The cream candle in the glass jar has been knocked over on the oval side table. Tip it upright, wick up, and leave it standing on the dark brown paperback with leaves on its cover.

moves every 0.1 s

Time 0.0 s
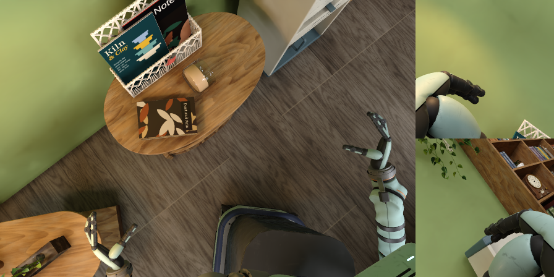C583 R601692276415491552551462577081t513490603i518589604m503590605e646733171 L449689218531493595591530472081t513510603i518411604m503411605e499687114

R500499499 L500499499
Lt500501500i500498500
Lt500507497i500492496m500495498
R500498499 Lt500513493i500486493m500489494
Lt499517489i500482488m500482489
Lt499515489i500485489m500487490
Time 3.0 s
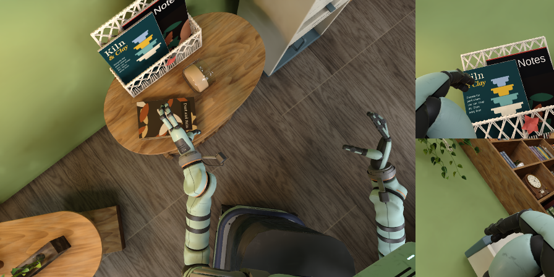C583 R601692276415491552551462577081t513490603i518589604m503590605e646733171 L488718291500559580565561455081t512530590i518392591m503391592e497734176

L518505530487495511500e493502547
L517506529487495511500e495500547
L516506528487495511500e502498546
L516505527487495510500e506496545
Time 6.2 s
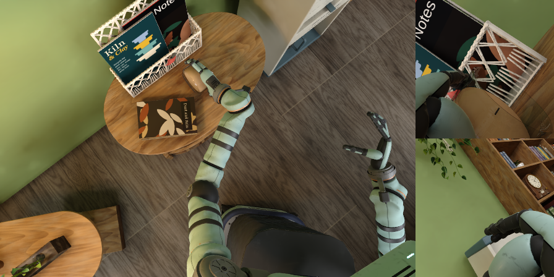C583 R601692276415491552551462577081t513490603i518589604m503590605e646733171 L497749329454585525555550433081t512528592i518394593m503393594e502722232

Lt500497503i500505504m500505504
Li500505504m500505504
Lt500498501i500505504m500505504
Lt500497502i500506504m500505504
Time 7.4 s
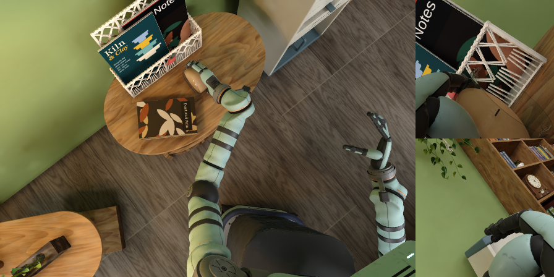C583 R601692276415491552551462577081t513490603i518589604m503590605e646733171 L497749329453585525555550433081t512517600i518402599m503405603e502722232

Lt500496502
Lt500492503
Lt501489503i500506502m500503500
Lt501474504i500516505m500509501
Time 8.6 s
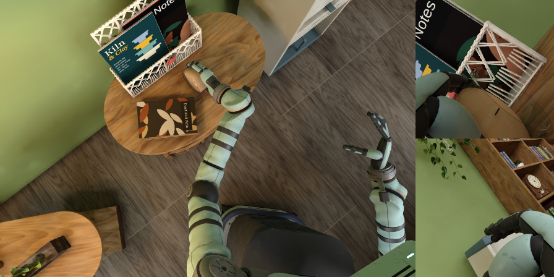C583 R601692276415491552551462577081t513490603i518589604m503590605e646733171 L497749329454585525555550433081t512508603i517406600m503406602e502722232

L500497499
L500496499
hold
hold
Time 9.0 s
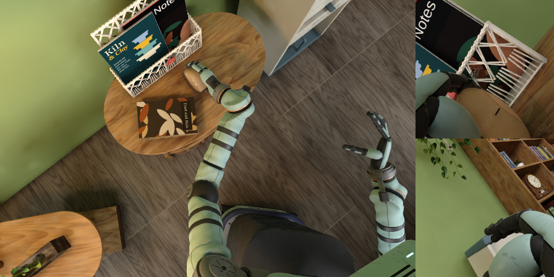C583 R601692276415491552551462577081t513490603i518589604m503590605e646733171 L497749329454585525555550432081t513509603i517406600m503406602e502722232

L500490498
L499483497501500500500e497498501
L498479495504500496500e494500498
L496476493508499492500e492503493
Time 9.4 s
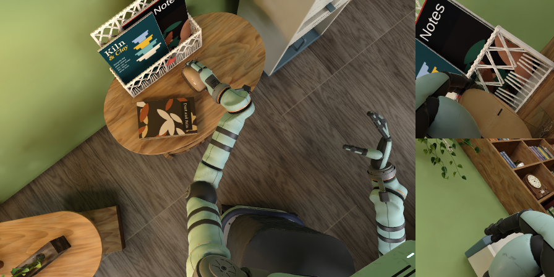C583 R601692276415491552551462577081t513490603i518589604m503590605e646733170 L497743328456586527556550434081t513509603i517407600m503406603e500722231

L493476490510500489500
L491478488511500487500
L490480486511500486500
L488482484511500486500
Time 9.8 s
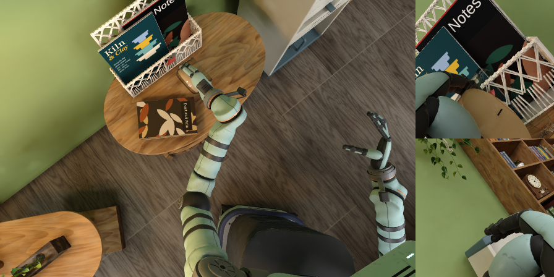C583 R601692276415491552551462577081t513490603i518589604m503590605e646733171 L493735324473587541566548442081t513509603i517406600m503406603e495726223

L487485483512500487500t500460500i500524505m501518502
L487488483512500487500
L486490482511500486500
L486491481511499486500
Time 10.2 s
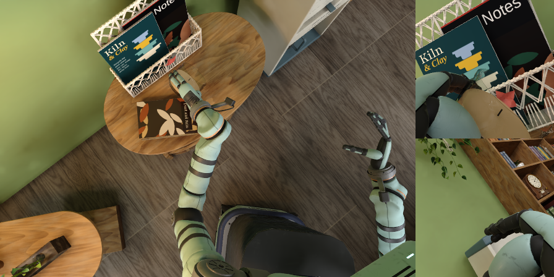C583 R601692276415491552551462577081t513490603i518589604m503590605e646733171 L489730318489583555574543449081t512509603i517406600m504406603e490729212

L486493481511499487500e486504474
L486496481511500487500
L486497481512500486500
L486498481512500486500
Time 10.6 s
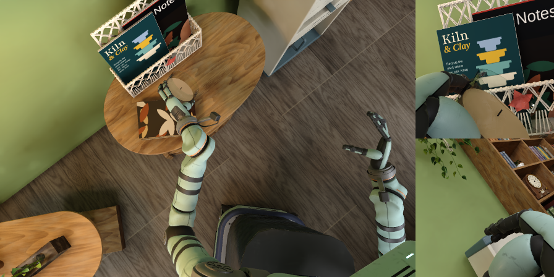C583 R601692276415491552551462577081t513490603i518589604m503590605e646733171 L482728309508571570584533457081t511508603i518406600m504406603e484731199

L486500481511500487500
L487502482511500487500
L487503483512500486500
L488504484512500486500
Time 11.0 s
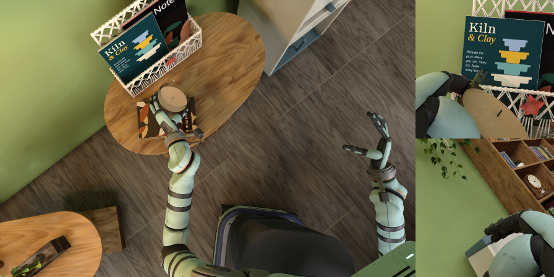C583 R601692276415491552551462577081t513490603i518589604m503590605e646733171 L477729302522554581590521461081t510508603i518406600m504406603e482731185

L489506485511500486500e501499477
L490508486511500486500t504461500m500519502e504499480
L492509488511499486500e510501484
L493510490511499487500
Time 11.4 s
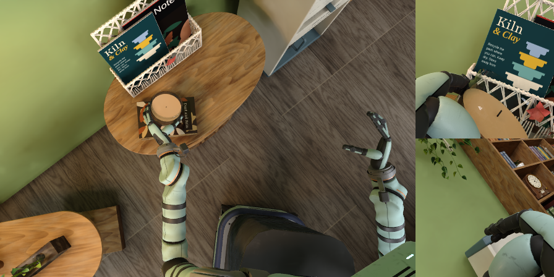C583 R601692276415491552551462577081t513490603i518589604m503590605e646733171 L472733296531533589593508464081t511508603i517406600m503406603e484731176

L495510492510500488500
L497509494509500490500
L498508496506500494500
L500507498503500496500
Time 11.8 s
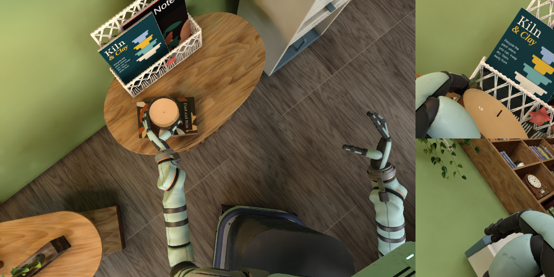C583 R601692276415491552551462577081t513490603i518589604m503590605e646733171 L471737294535517592593498464081t511508603i517406600m503406603e490732173

hold
L500499499
hold
hold
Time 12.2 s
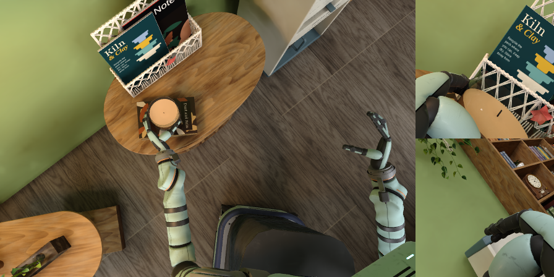C583 R601692276415491552551462577081t513490603i518589604m503590605e646733171 L471739294535515592593497465081t511508603i517406600m503406603e491732173

hold
L501499499502500501500
L501502499504500501500
L500503499505500501500t504462500m500520502
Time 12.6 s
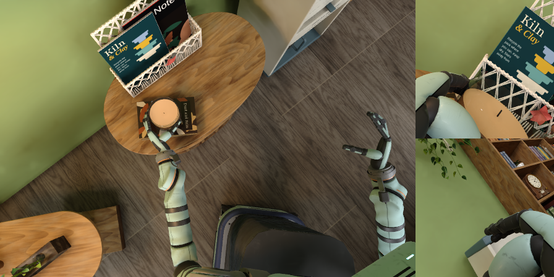C583 R601692276415491552551462577081t513490603i518589604m503590605e646733171 L471740294535513593593499465081t511508603i517406600m503406603e493733173

L500503499504500500500
L500503499502500500500
L501503499
L501503499
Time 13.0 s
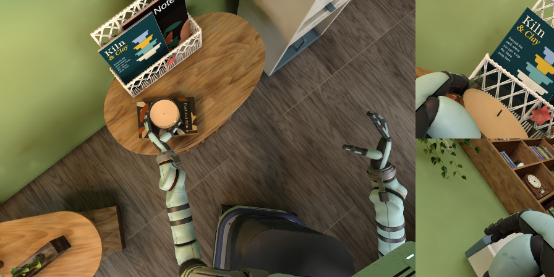C583 R601692276415491552551462577081t513490603i518589604m503590605e646733171 L471742294535510593593500464081t512508603i517406600m502406603e496733174

L500503499
L500503499
L500497499
hold
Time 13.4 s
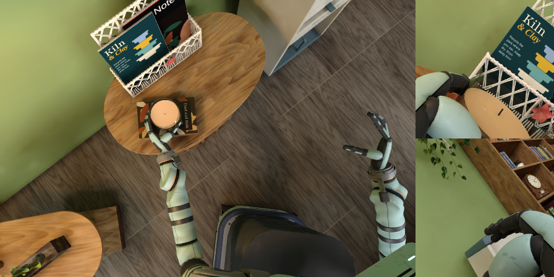C583 R601692276415491552551462577081t513490603i518589604m503590605e646733171 L471743293535510593593501464081t514508603i518406600m503406603e496733174

hold
Lt500462500m501520502
hold
hold
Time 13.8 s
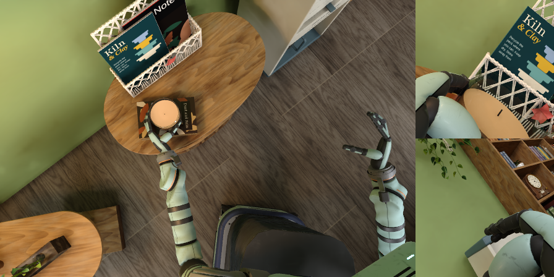C583 R601692276415491552551462577081t513490603i518589604m503590605e646733171 L471742294535510593593500464081t513508603i517406600m503406603e496733174

Lt500475502i500516504m500513502
L500498499t500494502i500504502m500503501
Lt501501500i500499500m500499500
Lt501501500i500499499m500499499
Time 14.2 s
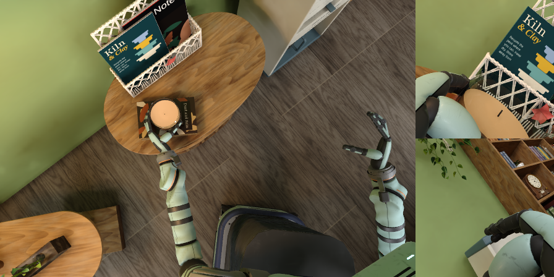C583 R601692276415491552551462577081t513490603i518589604m503590605e646733171 L471742293535510593593500464081t512511603i517405600m503405603e496733174

Lt501500500i500498498m500498498
Lt501500500i500498498m500497498
Lt501505498i500491494m500493495
Lt501513493i500488492m500490493
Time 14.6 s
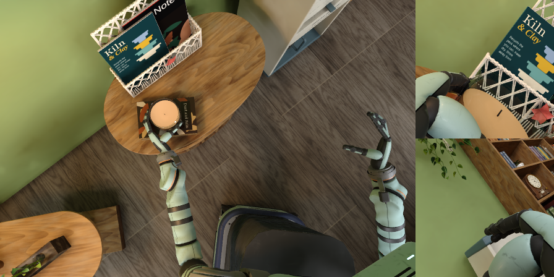C583 R601692276415491552551462577081t513490603i518589604m503590605e646733171 L471742293535510593593500464081t513513602i517402597m503402600e496733174

Lt500513492m501494495
Lt499508495i500495498m501498499
Lt498502498i500500501m501502502
Lt500499500i500503503m500502502
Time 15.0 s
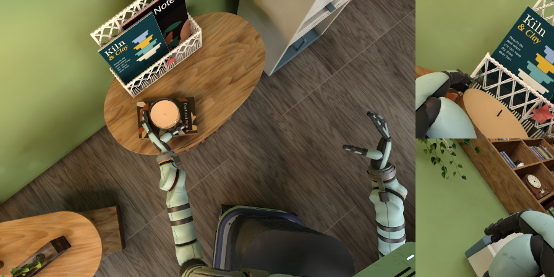C583 R601692276415491552551462577081t513490603i518589604m503590605e646733171 L471742293535510593593500464081t513524596i517392592m503396596e496733174

Li500504503
Li500505503
L499498498t500505496i500498498m500495496
L498495493t500507494i500494495m500492493
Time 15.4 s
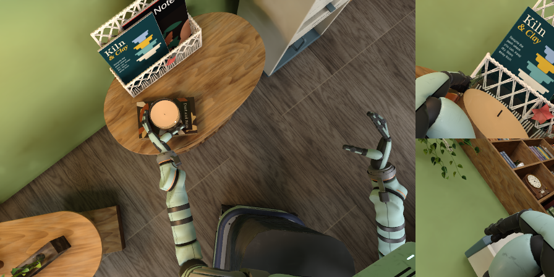C583 R601692276415491552551462577081t513490603i518589604m503590605e646733171 L470742293535510593593500464081t513524595i517396595m503397597e496733174

L495491486
L492486478t500504496
L490481472
L489476470
